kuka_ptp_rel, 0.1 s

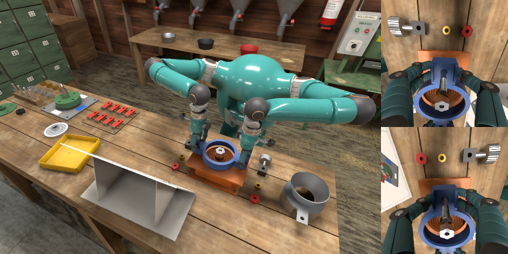R joints 129 58 -80 99 108 -92 -110, 496 -96 136, -1 -1 -100, -100 0 1, 42, tips 0 -29 145, 12 30 147, -12 30 146. L joints 132 58 -84 100 -70 89 69, 496 94 137, 0 0 -100, 100 0 0, 42, tips 0 29 145, 12 -30 146, -12 -30 146. Torso joints 372. Base. Camera 1025 134 726, -68 -34 -66, -44 90 -1

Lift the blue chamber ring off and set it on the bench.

R: PTP_REL {A1 1.94, A2 -0.15, A3 0.80, A4 -1.92, A5 1.63, A6 -2.32, A7 -0.71}
R: GRIP(27.0)
L: PTP_REL {A1 1.98, A2 -0.17, A3 0.86, A4 -2.02, A5 1.71, A6 2.49, A7 -0.78}
L: GRIP(26.7)
